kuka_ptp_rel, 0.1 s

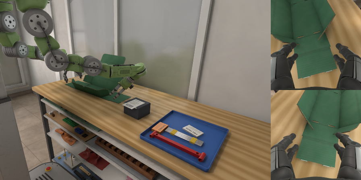R joints 25 18 45 23 91 -139 15, 534 -246 59, -8 68 -73, 96 25 13, 110, tips 19 -63 147, 18 63 147, -18 63 147, -18 -62 147. L joints 25 19 44 23 91 -139 15, 536 246 59, -9 -68 -73, -96 26 -13, 110, tips 19 63 147, 18 -63 147, -18 -62 147, -18 63 146. Torso joints 736. Base. Camera -317 -994 508, 77 53 -36, 58 -81 3

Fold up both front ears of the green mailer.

R: PTP_REL {A1 -0.21, A2 -0.74, A3 0.23, A4 1.19, A5 -2.38, A6 2.03, A7 1.55}
R: GRIP(110.6)
L: PTP_REL {A1 -0.05, A2 -0.33, A3 0.21, A4 0.35, A5 -1.46, A6 1.51, A7 1.78}
L: GRIP(110.3)
